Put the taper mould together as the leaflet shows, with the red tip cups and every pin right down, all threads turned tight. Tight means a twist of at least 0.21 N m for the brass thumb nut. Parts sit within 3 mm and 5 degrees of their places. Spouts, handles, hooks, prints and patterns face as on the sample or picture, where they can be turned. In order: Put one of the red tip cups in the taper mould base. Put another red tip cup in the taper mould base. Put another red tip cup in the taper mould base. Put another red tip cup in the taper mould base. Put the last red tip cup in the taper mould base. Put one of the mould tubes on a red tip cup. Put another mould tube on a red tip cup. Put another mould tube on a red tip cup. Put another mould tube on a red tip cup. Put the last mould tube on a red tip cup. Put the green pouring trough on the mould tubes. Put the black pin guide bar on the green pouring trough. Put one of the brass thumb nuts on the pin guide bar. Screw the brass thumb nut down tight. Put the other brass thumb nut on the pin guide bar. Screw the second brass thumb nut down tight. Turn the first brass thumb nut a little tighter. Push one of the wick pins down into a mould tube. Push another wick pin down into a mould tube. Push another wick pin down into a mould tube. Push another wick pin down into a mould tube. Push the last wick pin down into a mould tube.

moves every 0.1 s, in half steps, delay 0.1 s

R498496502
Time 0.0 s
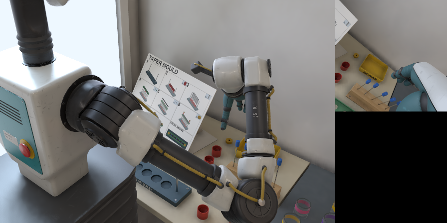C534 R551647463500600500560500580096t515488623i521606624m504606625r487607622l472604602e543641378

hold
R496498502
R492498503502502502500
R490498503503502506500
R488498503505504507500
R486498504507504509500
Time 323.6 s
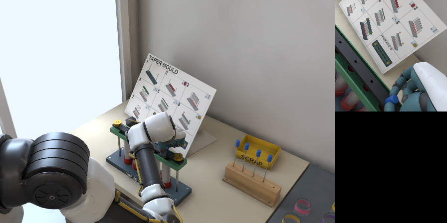C534 R503693476499600505535496594003t518534606i518558608m506546563r490543555l478542550e498669373

Rt502514493i503486492
Rt502516492i501484490
Rt503517491i499483488
Rt503519490i502481486
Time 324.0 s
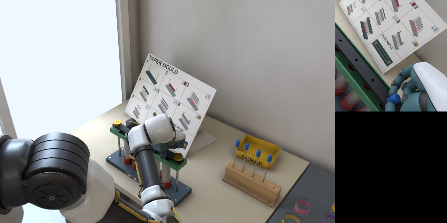C534 R503694476499600505535496594003t518534606i519558608m506546563r490543555l478542551e498669373

hold
R498500498i504481486
R498498498t501510496i501489494
R498496500t499500500i500499500
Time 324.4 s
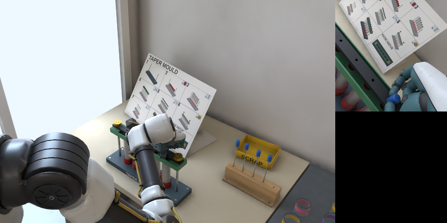C534 R503694475499600504535496594003t518534606i518558609m506546563r490543555l478542551e498669373

Rt500498500i500502500
Rt500495501i500505500
Rt500496500
Ri500504500m500500501r500499501
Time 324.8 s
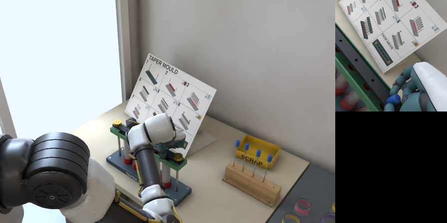C534 R503694476498600504535497594009t518530607i518562609m506546563r490543555l478542551e498669373

Rt500501499i500502499m500499505r500498504l501498503
R498492498t500501500m500499506l501497504
R500476498m500500506r500498506l500499504
R508458497500502500500t499496500i499504500m500500506r500500504l500499503
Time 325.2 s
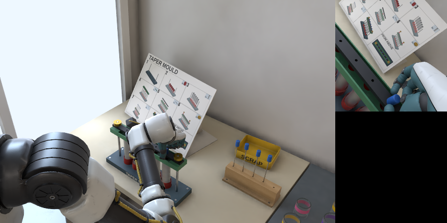C534 R503693475498600504535497594009t518530606i518564608m506545569r490541560l479540555e499669373

R538450498500510500500m500499505r500500502
R570452494498518500500r500500502l500500502
R598458491498524500500m500499502r500500502l500500502
R606464490498526500500r500500502
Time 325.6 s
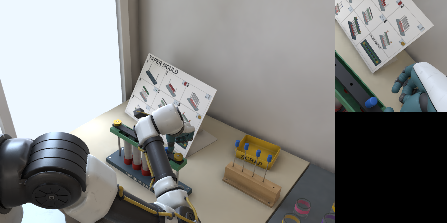C534 R514684475499600504544497590014t517526606i517568608m506543574r490541564l478539557e511659373

R610472490498526500500r500500502l501500502
R610480490498526498500
R610488490498526498500
R612494491498526498500
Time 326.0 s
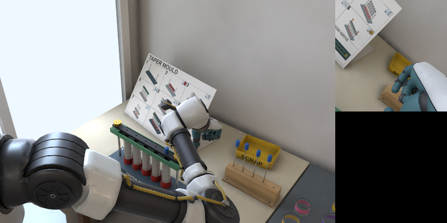C534 R536681473499600502559499581014t517526606i517568608m506543574r490541566l479539559e524643371

R614496491498526500500
R613498489500528500500
R613500489500528498500
R612504489500526498500
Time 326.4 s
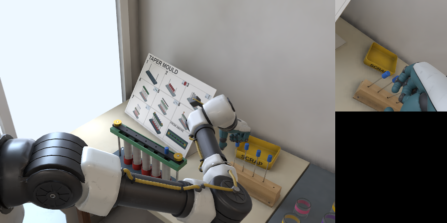C534 R558681471499600502572499569014t517526606i517568608m506543574r490541566l479539559e528637372

R608512490498526498500
R604518490498526498500
R590522492498522498500
R576522493498518498500
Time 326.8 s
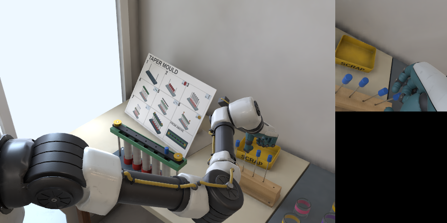C534 R579684469499600500583500556014t517526606i517568608m506543574r490541566l479539559e523641381

R554518494500514498500
R534512494500510498500
R516506496500506498500
hold
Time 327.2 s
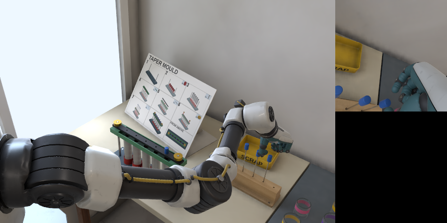C534 R587688469499600500587501550014t517526606i517568608m506543574r490541566l479539559e520641389

R498496498
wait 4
R496494496
R495494494
hold
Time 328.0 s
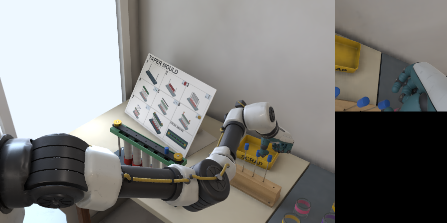C534 R587688469500600500587500550014t517526606i517568608m506543574r490541566l479539559e520641388

R498496496
hold
hold
R498510496
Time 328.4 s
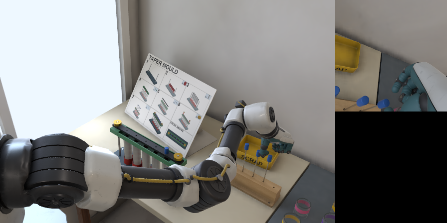C534 R587688468500600500587500550014t517526606i517568608m506543574r490541566l479539559e520641388

R498526496t500502501i500499500
R498534496t500502500i500497499m500500499
R496528498t500503500i500497500m500501500
R496514498i500498499m500500499
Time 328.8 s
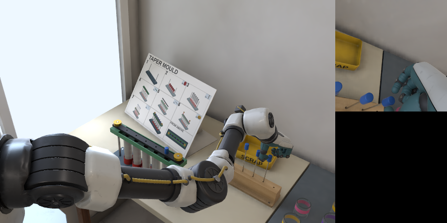C534 R588694468500600500587500550011t517528606i517566607m506543574r490541566l479539559e518643390

R496504496i500499500m500500501
Ri500498499m499500500
Rt500503500i500496500m500500501
Rt500504500i500496501
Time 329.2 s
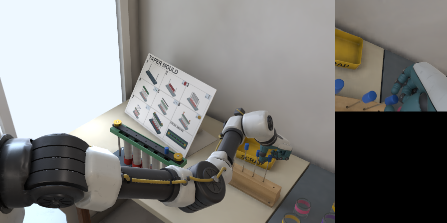C534 R587695468500600500587500550008t517530606i518564607m506543574r490541566l479539559e518644390

Ri500496501
Rt501503500i501495500
Ri501495500
Rt500498499i500499499
Rt500501498i500497498m500500498r500500499l500500499
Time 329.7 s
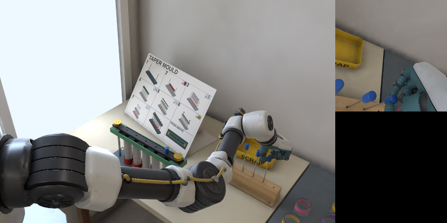C534 R587695468500600500587500550003t518533607i518559609m507543575r490541566l479539559e518643390

Rt500504497i500496497m500500497r500500497l500500497
Rm500500497
Rt501505498i501495498m500500497r500500497l501500497
Rm500500497r500500497
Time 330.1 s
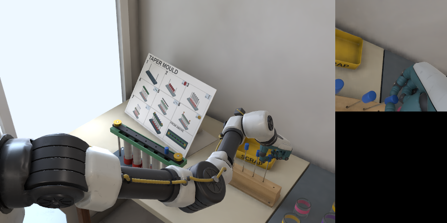C534 R588695468500600500587500550002t518534605i518558607m507543572r490541563l479539557e518644390

Rm500500497l501501498
Rm500500497r500500497l500500498
hold
R498484498t500504498m500500497r500501497l500500498
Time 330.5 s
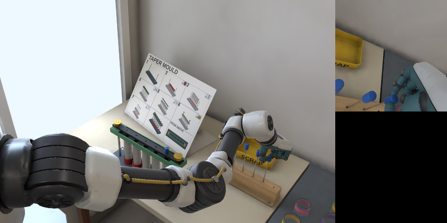C534 R587695468500600500587500550002t518534606i518559608m507543568r490540560l479540554e518644390

R498462498
R498430498m500500497l500501498
R498402496500498500500m500501498r499501498
R498384496500492500500
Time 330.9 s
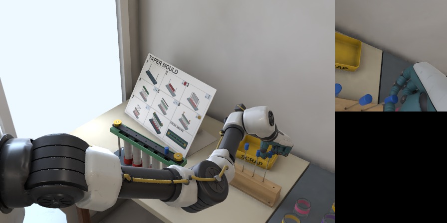C534 R588687468500600500587500550002t518534606i518559608m507544564r490541557l479540552e521640387

R496376496500482500500
R484386502500474500500i501494497m500501499r500501499l500501499
R465402512500470498500
R440430525500468498500
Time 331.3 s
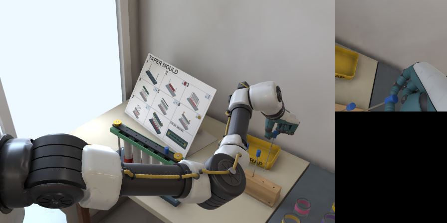C534 R586665469500600500580500560002t518534605i518558608m507545563r490542556l478541551e528630382

R414454540500468500500
R397470548500468500500
R389478551502468500500
R389478547502466500500
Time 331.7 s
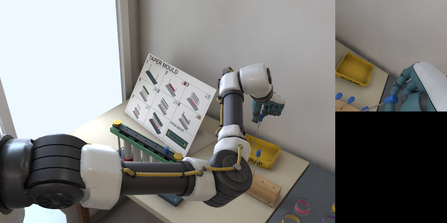C534 R570657476501600500566499575003t518534605i518558608m507545563r490543555l478542550e527631384

R388478539500468500500
R387478529500468500500
R384478521500468500500
R383478511500468500500
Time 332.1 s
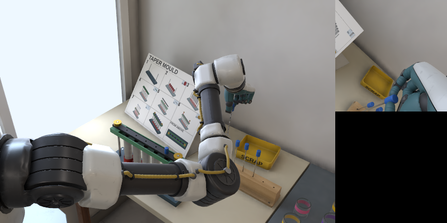C534 R549653484502600501548498588003t518534605i518558608m507545563r490543555l478542550e523637388

R380478506500468500500
R379480500502468500500
R377482496502466500500
R380486491500468500500
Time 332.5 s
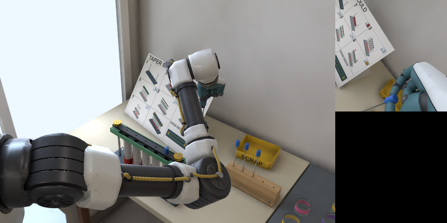C534 R527650485503600502529497596002t518534605i518558608m507545563r490543555l478542550e518642390

R386492487500470500500
R398498485500474500500
R414502486500476500500
R432504488500482500500
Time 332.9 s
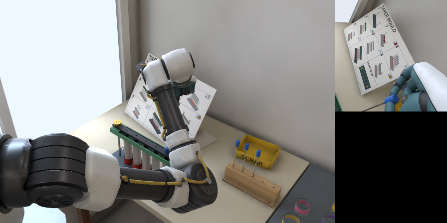C534 R506649483503600503510497599002t518534605i518558608m507545563r490543555l478542550e511649393

R451504492500486500500
R467506494
R479506496500494500500
R488506497
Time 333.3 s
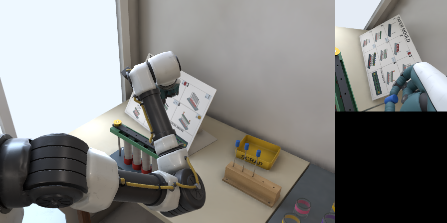C534 R497651481502600503502497600002t518534605i518558608m507545563r490543555l478542550e507653394

R494504497
hold
R496498498
Rt499504499
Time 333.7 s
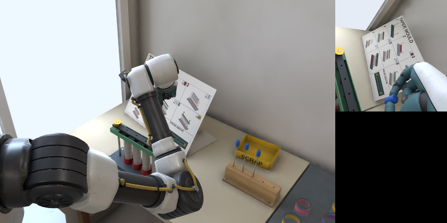C534 R497652481503600503500497600002t518534605i518558608m507545563r490543555l478542550e507654393

hold
hold
hold
hold
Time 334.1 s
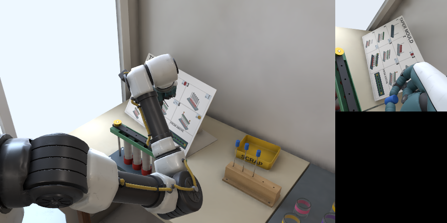C534 R496652481502600503500497600003t517534606i518558608m507545563r490543555l478542550e507654393

hold
R500498500
hold
hold
hold
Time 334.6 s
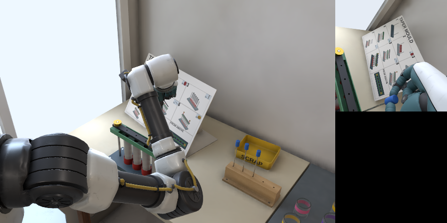C534 R497652481502600503500497600003t517534606i518558608m507545563r490543555l478542550e507654393

R496496498
R492498501
R489498505
R487500508
R487500508
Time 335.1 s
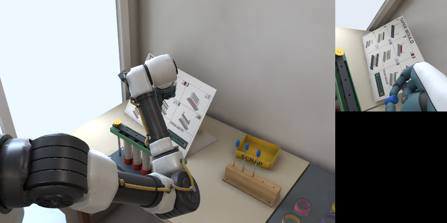C534 R495653482502600503500497600003t517534606i518558608m507545563r490543555l478542550e504655395

R489502505
R490502503
R494506501
R498508500
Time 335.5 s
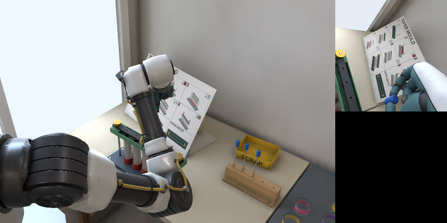C534 R494654483502600503500497600003t517534606i518558608m507545563r490543555l478542550e501657396

R500510498
R498508498
hold
hold
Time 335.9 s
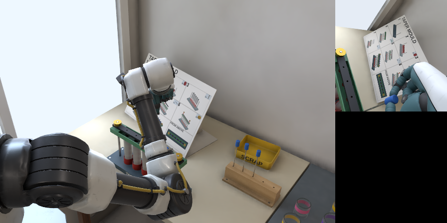C534 R494656483502600503500497600003t517534606i518558608m507545563r490543555l478542550e501658395

hold
R498518498t502506498i502492496m500500501r500500501l500500501
R498542498t503512494i503487492m500499502r500500502l501500502
R498574498t503518490i504482488m500499501r500500501l501500501
R498590498
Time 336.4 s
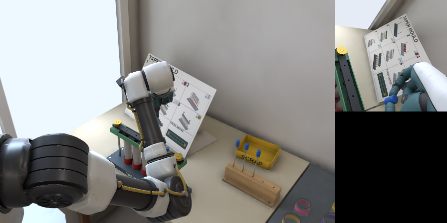C534 R494661483502600503500497600002t518534606i518558608m507545564r490543557l478542552e500660392

R496602498t502520489i504481487m500501499l500500499
R498598498500500498500t502516492i504484490m500501498r500501499
R498582498t501511495i502488493m500501498r500501498l500501499
R498566498t501509496i502490494
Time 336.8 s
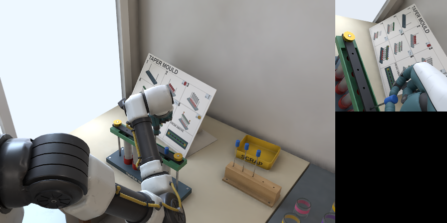C534 R494680483503600503500497600002t518534606i518558608m507545563r490543556l478542551e495667384

R498546498500500500500
R498532498
R498518500
R498516500
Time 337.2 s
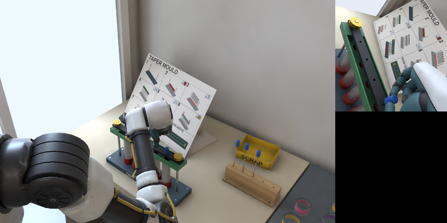C534 R494690483503600503500497600002t517534606i518558608m507546562r490543555l478543550e493669382

R498514498
R498514498
R498514498
R498516498t501511495i502488493m500500501l500499500
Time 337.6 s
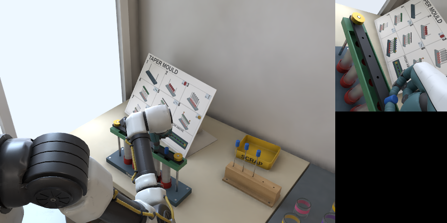C534 R494692483503600503500497600002t517534606i518558608m507546562r490543555l478543550e492670382

Rt502513494i503487492
Rt502515492i503485491
Rt503517491i504484490
Rt503519490i504482489r500500501
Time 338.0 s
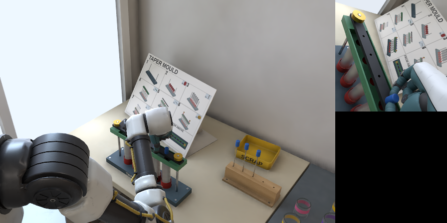C534 R494694483503600503500497600002t517534606i518558608m507546563r490543555l478542550e492670381

Rt503519489i504481488
hold
R496500498
R496498498t502510495i502490494
R496496498t499500500i500499500
Rt500498500i500502500
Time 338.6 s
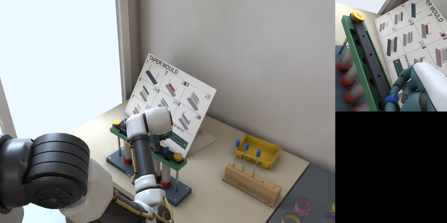C534 R494694483503600503500497600003t517534606i518558608m507546563r490543556l478542550e492670381

Rt500495502i499504500
Rt500496500
Ri500502500
Rt501501499i500502500m500499505r500499502l500500503
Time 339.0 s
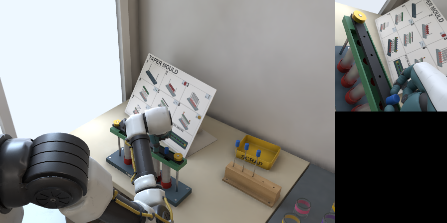C534 R494694483503600503500497600009t516529607i518562608m507546563r490543556l478542550e492670381

R500492498t501501500m500499506r500497504l500499503
R502474498m500500506r500498507l501498506
R510454497500502500500t500496500i499505500m500500505l501499503
R538438496500506498500m500499505l501498503
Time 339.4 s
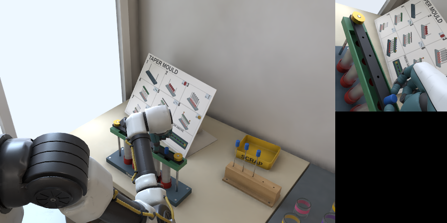C534 R495690483503600503501497600010t517529607i518564608m507545570r490541563l478540556e494669382

R570436492500512498500r500500502l501499503
R595440489498516496500r500500502
R605446488498516496500m500500501
R609458488498516496500r500499501l500500501
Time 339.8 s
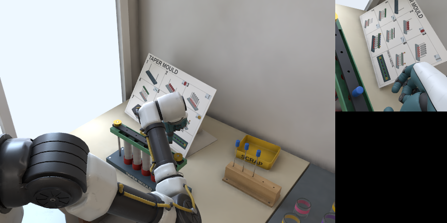C534 R511679482505600501510498600014t517526606i517568608m507544574r490541565l479539559e510657381

R611470487498516496500r500499501
R613482487498516496500
R617490487499516494500
R617494487499516494500
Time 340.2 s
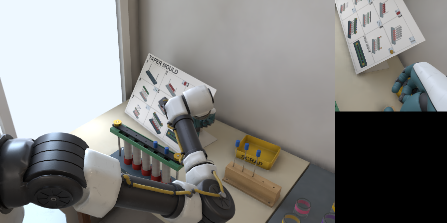C534 R533675479508600499520499598014t517526606i517568608m507544574r490540566l479539559e524643376

R617498487500518496500
R615504487498518496500
R613514487498518496500
R607524488497516494500
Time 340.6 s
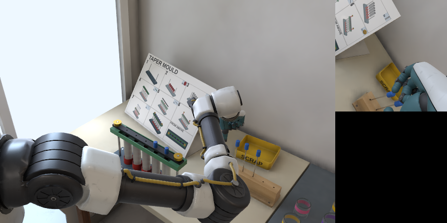C534 R556677477509600497531500595014t517526606i517568608m507544574r490540566l479539559e527636377

R603532488499516494500
R591538490499514494500
R576538491500512496500
R554532494498508496500
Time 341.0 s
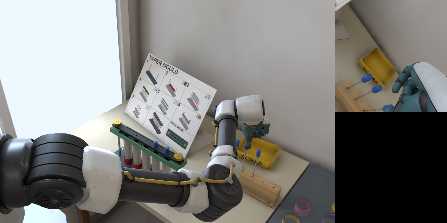C534 R575684475511599495540500592014t517526606i517568608m507544574r490540566l479539559e523639383

R534524494498506496500
R516512496
hold
R498496498
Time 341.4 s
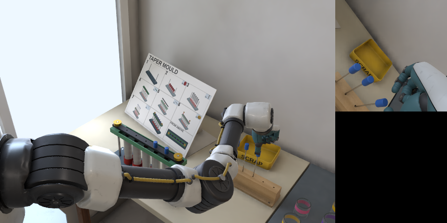C534 R580687475512599494542501591014t517526606i517568608m507544574r490540566l479539559e521640387

hold
hold
R496512496
R496526496502500500500t500502500i500499500
R496534496t500503499i500497499m500500499r500500499
